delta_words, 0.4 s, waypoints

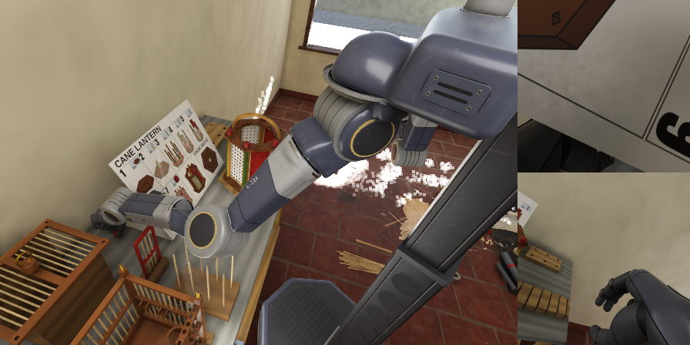R 370 398 994, -30 93 21, -76 -37 53, 27, tips 15 26 124, 24 67 126, 7 67 125, -10 40 66, -21 39 60. L -375 716 510, -10 99 -10, 71 0 -70, 12, tips 15 -34 123, 24 -60 125, 7 -61 125, -10 -40 61, -21 -40 56. Base. Camera 735, 6 65 76, 100 -9 0

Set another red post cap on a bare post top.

R right 0 open 1t500500500i500500500m500500500r500500500l500500500 L left 5 up 74 near 2 tipaway 0 close 12t501491497i499506498m500506498r500500497l500500497 B500500500
